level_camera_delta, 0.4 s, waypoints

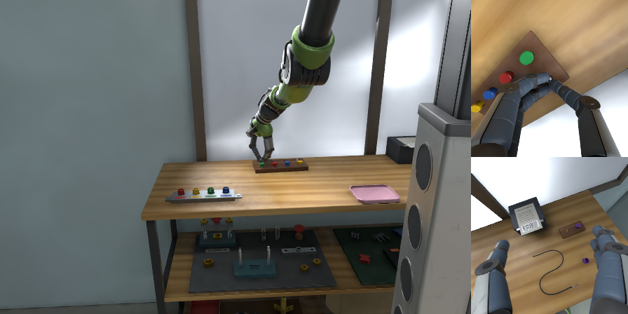R 676 292 1115, 19 71 68, 96 0 -27, 126, tips 0 -75 146, 12 74 147, -12 74 147. L 80 462 1263, 0 100 1, -74 -1 67, 0, tips 0 8 145, 12 -9 146, -12 -6 147. Base. Camera 494, -1 34 94, 100 3 0

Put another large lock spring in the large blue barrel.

R500500500 L494460489506500502500t500498499i500502499m500500500 B500500500
